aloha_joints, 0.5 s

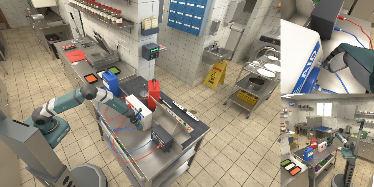R joints 56 61 81 18 86, 458 -518 71, 62 15 -77, -51 -67 -54, 0, tips 15 41 123, 17 54 124, 6 43 70. Torso joints 812. Base. Camera -340 -802 1138, 72 26 -64, 34 -94 1
[0.969, 1.069, 1.418, 0.307, 1.493, 0.00, 0.015, 0.041, 0.123, 0.017, 0.054, 0.124, 0.006, 0.043, 0.070, 0.812, 0.000, 0.000, 0.000]

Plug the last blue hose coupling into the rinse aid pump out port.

[0.973, 1.039, 1.522, 0.153, 1.542, 0.13, 0.015, 0.027, 0.125, 0.016, 0.066, 0.126, 0.006, 0.043, 0.074, 0.812, 0.000, 0.000, 0.000]
